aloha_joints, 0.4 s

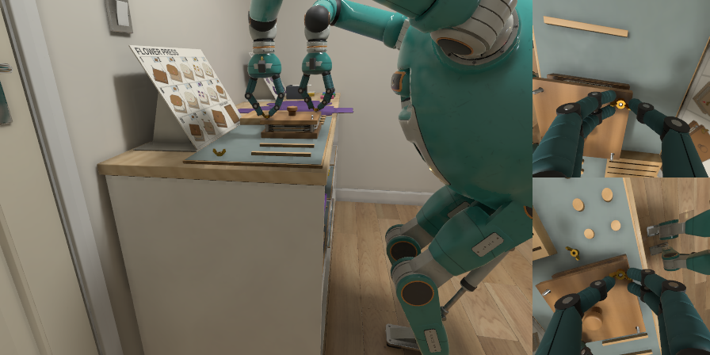R joints 132 63 -88 127 105 -78 -77, 385 -92 888, 0 0 -100, -98 22 0, 16, tips 0 -17 146, 12 16 147, -12 16 147. L joints 142 46 -108 94 -62 70 73, 511 37 889, 0 0 -100, 99 10 -1, 17, tips 0 19 146, 12 -15 146, -12 -15 146. Torso joints 365. Base. Camera 295 923 1016, 23 -91 -34, -97 -23 -4
[2.486, 0.803, -1.881, 1.636, -1.083, 1.219, 1.268, 0.14, 0.000, 0.019, 0.146, 0.012, -0.015, 0.146, -0.012, -0.015, 0.146, 2.296, 1.093, -1.542, 2.217, 1.836, -1.367, -1.350, 0.13, 0.000, -0.017, 0.146, 0.012, 0.016, 0.147, -0.012, 0.016, 0.147, 0.365, 0.000, 0.000, 0.000]

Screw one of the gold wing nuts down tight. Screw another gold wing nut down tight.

[2.390, 0.817, -1.748, 1.613, -1.165, 1.302, 0.325, 0.14, 0.000, 0.018, 0.146, 0.012, -0.016, 0.147, -0.012, -0.017, 0.147, 2.357, 1.103, -1.625, 2.206, 1.856, -1.321, -0.420, 0.13, 0.000, -0.017, 0.146, 0.012, 0.016, 0.147, -0.012, 0.016, 0.147, 0.365, 0.000, 0.000, 0.000]
